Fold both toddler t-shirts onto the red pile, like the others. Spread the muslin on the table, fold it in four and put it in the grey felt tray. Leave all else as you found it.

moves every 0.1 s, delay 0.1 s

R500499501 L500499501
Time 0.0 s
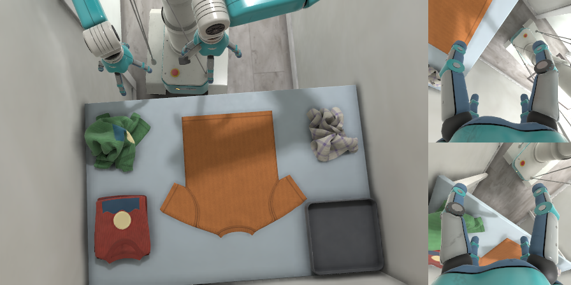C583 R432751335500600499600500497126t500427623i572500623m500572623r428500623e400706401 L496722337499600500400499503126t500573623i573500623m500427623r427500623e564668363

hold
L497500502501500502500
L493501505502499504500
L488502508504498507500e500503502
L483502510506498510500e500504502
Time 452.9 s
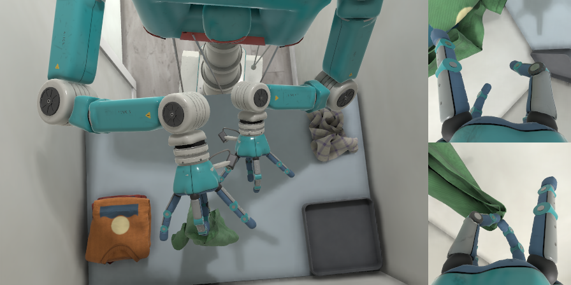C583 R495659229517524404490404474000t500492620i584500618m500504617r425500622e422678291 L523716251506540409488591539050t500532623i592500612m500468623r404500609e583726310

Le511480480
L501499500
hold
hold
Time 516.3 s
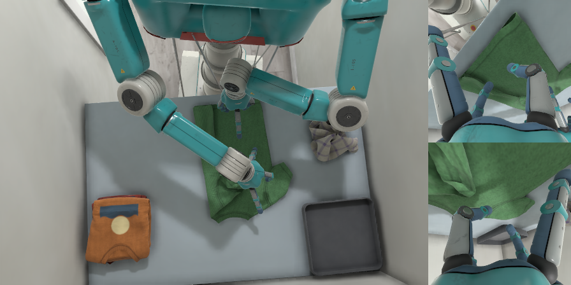C583 R533766254542589484591460513039t500474623i595500610m500526623r405500610e454710306 L515767309505598483599497511039t500526623i596500608m500474623r404500608e582715298

R490498498500499502500t500489500m500511500
R485497496499498502500e488497495
R480497495499498503500
R477497495500498504500t500499500
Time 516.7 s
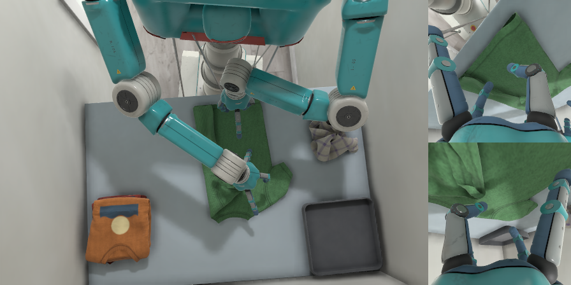C583 R527766252539591484592463516059t500463623i595500610m500536623r405500610e449709305 L515766309505598483599497511039t500526623i596500608m500474623r404500608e582715298

R477497496500497504500
R479497496500496504500
R481498497500497504500
R486498498499497504500
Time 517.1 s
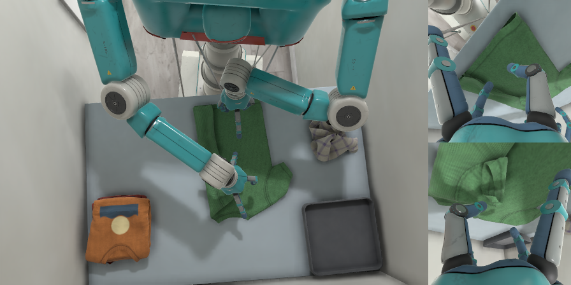C583 R518765250534593486593469520060t500463623i595500610m500537623r405500610e443708303 L515767309505598483599497511039t500526623i596500608m500474623r404500608e582715298

R488499499499497504500
R491503500
R492507500500499501500
R494513502
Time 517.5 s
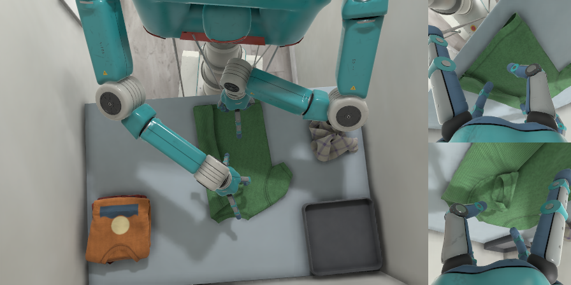C583 R514766249531594486593473523060t500463623i595500610m500537623r405500610e441708303 L515767310505598483599497511039t500526623i596500608m500474623r404500608e582715298

R496517503
R498515503
R499509502
R500504501
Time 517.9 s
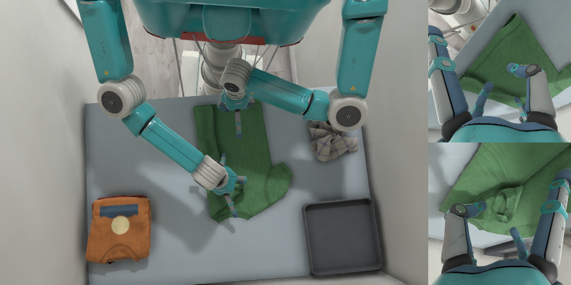C583 R512773250531594486593473523060t500463623i595500610m500537623r405500610e442711305 L515767310505598483599497511039t500526623i596500608m500474623r404500608e582715298

hold
R500499501
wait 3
R501500501
R503501502
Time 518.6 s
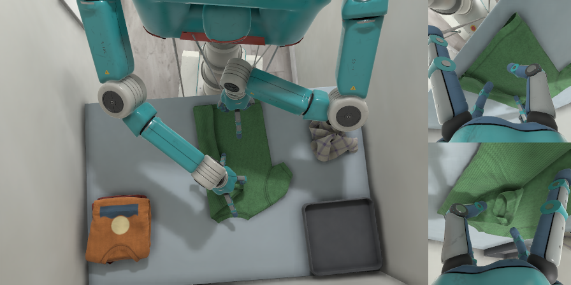C583 R512774250531594486593473523060t500463623i595500610m500537623r405500610e442711305 L515767309505598483599497511039t500526623i596500608m500474623r404500608e582715298

R506501504
R507501505
R508500507
R509499509501500500500
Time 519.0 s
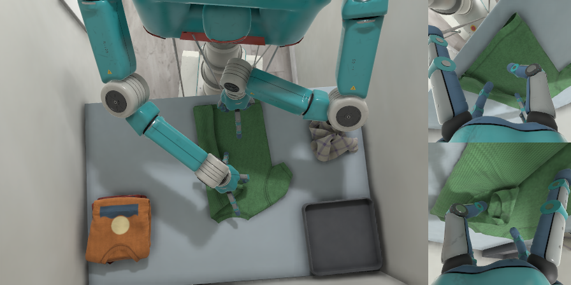C583 R515775252531594486593473523060t500463623i595500610m500537623r405500610e444711306 L515767309505598483599497511039t500526623i596500608m500474623r404500608e582715298

R510498510
R509497510
R509496510
R509496510
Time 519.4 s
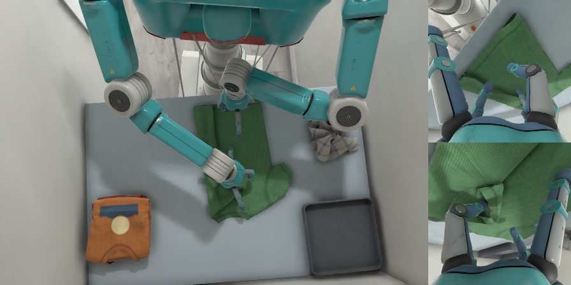C583 R519775256531594487593473523060t500463623i595500610m500537623r405500610e445712306 L515767309505598483599497511039t500526623i596500608m500474623r404500608e582715298

R509496509
R509496509
R509497509
R509498510
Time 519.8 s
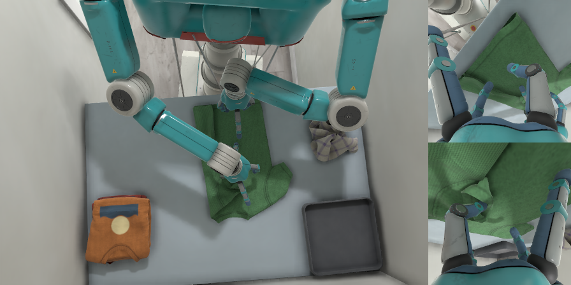C583 R523774260531594487593473523060t500463623i595500610m500537623r405500610e447713307 L515767310505598483599497511039t500526623i596500608m500474623r404500608e582715298

R509498510
R510499510
R509501509
R509502509
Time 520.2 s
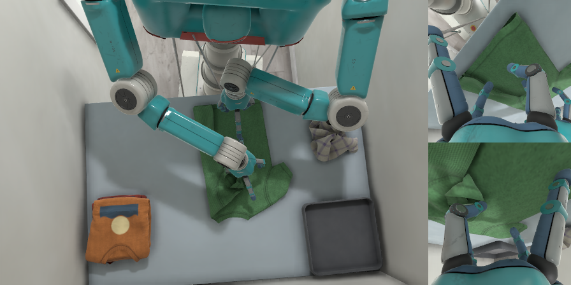C583 R527774263531594487593473523060t500463623i595500610m500537623r405500610e448713308 L515767310505598483599497511039t500526623i596500608m500474623r404500608e582715298

R509502509
R509501509
R508499508
R507498508
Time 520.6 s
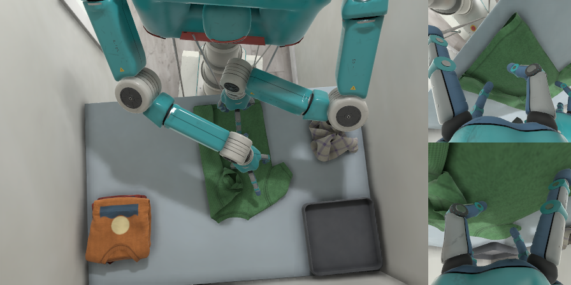C583 R531775267531594487593473523060t500463623i595500610m500537623r405500610e451714310 L515767310505598483599497511039t500526623i596500608m500474623r404500608e582715298

R506497506
R504497504
R502498502
hold
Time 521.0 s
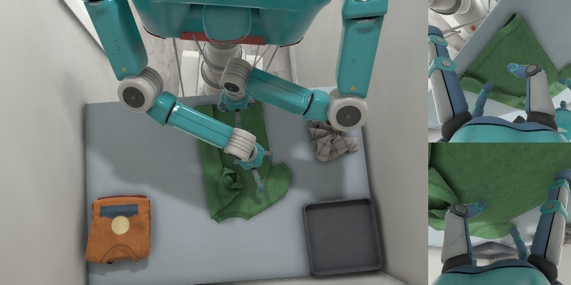C583 R533774269531594487593473523060t500463623i595500610m500537623r405500610e452715310 L515767310505598483599497511039t500526623i596500608m500474623r404500608e582715298

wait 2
R499497500499499500500t500508500m500492500
R498494499499498501500t500512500m500488500
R497491497499498502500t500512500m500488500
R496489496499497502500t500512500m500488500
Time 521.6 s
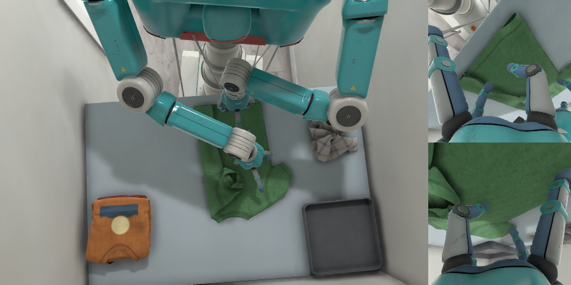C583 R532774269531594486593473524049t500469623i595500610m500532623r405500610e452714310 L515767310505598483599497511039t500526623i596500608m500474623r404500608e582715298

R495488496499497502500t500503499i501500499m500494498
R494486495499496503500t500515494i499500501m500478490r501500501
R495486495499496503500t500504500i501500499m500495500r499500499
R496488496499497502500t500511495i500500499m500484493r500500499
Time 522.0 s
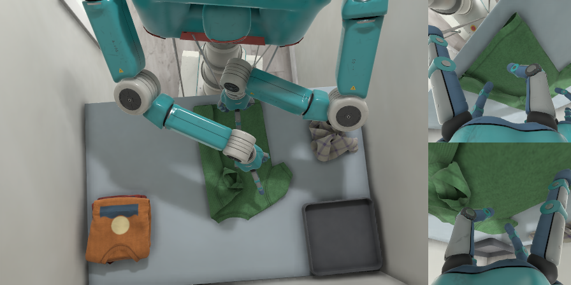C583 R530768266527595486593478530017t500484620i594500610m500515619r405500610e450711306 L515767310505598483599497511039t500526623i596500608m500474623r404500608e582715298

R496491497499498501500t500496503i502500498m500506504r498500498
R497493498499498501500t500505498i501500499m500492497r499500499
Rt500513493i499500500m500483489r501500500
Rt500500501i503500497m500500501r497500498
